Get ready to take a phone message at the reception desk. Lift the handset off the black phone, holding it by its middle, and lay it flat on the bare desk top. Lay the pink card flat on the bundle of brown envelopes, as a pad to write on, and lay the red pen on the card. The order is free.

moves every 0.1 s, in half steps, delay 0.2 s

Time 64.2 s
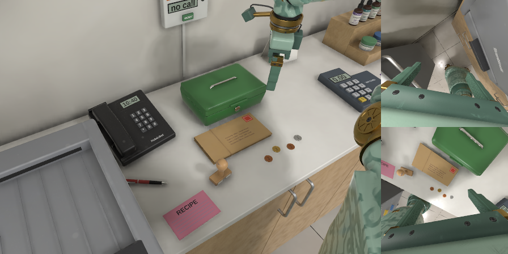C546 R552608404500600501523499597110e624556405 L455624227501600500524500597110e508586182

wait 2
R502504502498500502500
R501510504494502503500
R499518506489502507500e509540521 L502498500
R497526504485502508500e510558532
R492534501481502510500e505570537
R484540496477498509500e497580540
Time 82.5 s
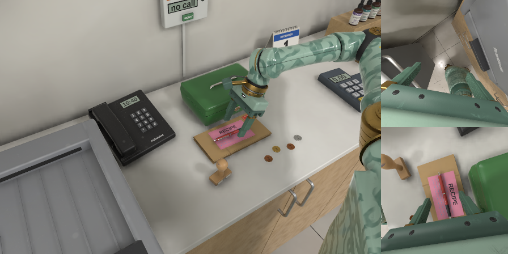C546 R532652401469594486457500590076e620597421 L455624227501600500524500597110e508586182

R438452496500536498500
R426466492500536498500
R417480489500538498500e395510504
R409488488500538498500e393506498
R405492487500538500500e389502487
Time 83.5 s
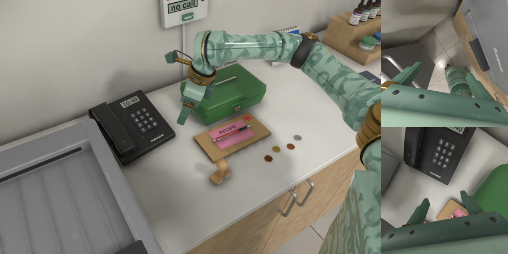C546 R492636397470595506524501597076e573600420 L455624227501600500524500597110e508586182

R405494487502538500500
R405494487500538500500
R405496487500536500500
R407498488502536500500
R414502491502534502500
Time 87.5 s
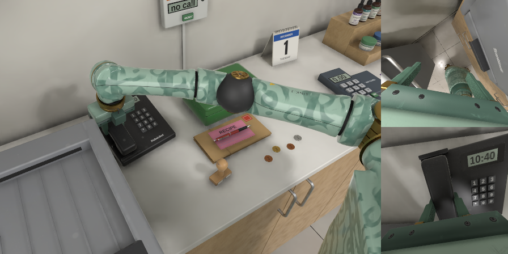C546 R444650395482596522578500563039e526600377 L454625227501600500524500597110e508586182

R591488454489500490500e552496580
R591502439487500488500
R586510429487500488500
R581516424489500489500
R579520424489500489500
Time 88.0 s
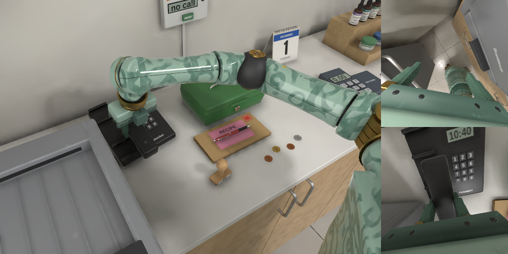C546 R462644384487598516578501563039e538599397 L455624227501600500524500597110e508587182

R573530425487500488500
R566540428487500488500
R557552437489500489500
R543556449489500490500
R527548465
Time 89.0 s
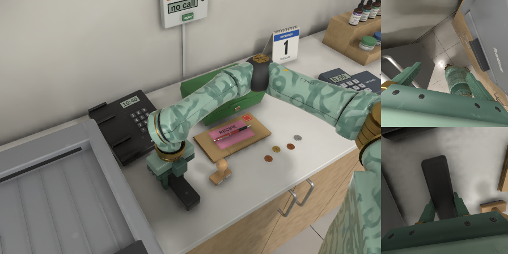C546 R488663357500600501578499563039e544606402 L455624227501600500524500597110e508587182

hold
hold
R500502500500500500524
hold
hold
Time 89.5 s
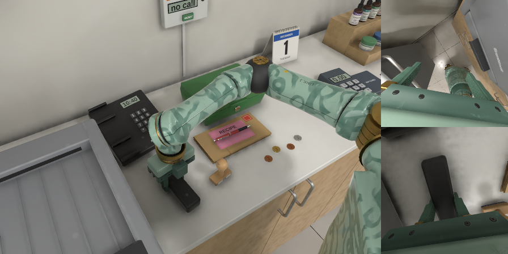C546 R488664356500600500578500563041e544607402 L455624227501600500524500597110e508587182

R502498500
hold
hold
hold
R500480500
R502458498500500500540
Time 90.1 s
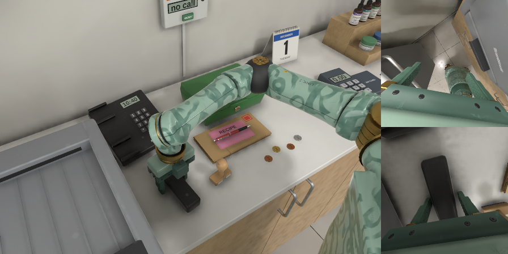C546 R488664357500600500578500563063e544607402 L455624227501600500524500597110e508587182

R507432493500500500540
R512418485500500500528
R518412474e495448493
R520418468e493450489
R518436472e492456487
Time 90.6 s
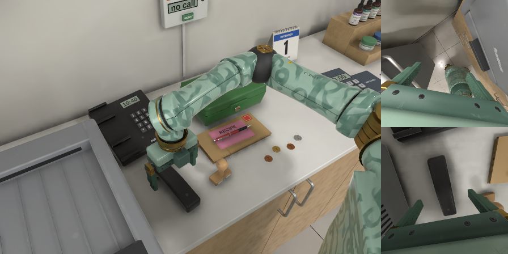C546 R489652355499600500578500563109e544599402 L455624227501600500524500597110e508587182

R515456480500500498500e495470491
R508478489e499484496
hold
hold
hold
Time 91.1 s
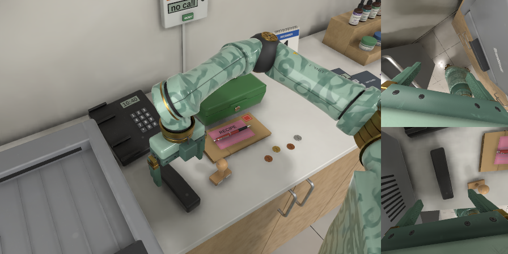C546 R492637349500600500578500563109e543590400 L455624227501600500524500597110e508586182

hold
hold
hold
hold
hold
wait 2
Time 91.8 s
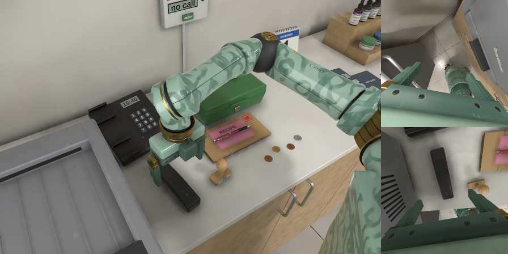C546 R492637349500600500578500563109e543589400 L455624227501600500524500597110e508586182

hold
hold
hold
hold
hold
hold
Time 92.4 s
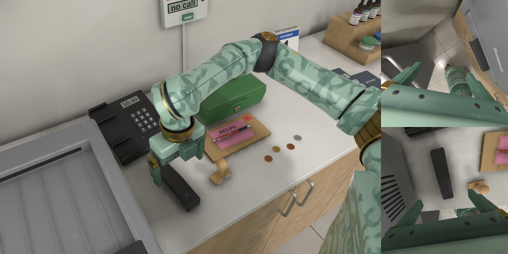C546 R492637349500600500578500563109e543589400 L455624227501600500524500597110e508586182

done
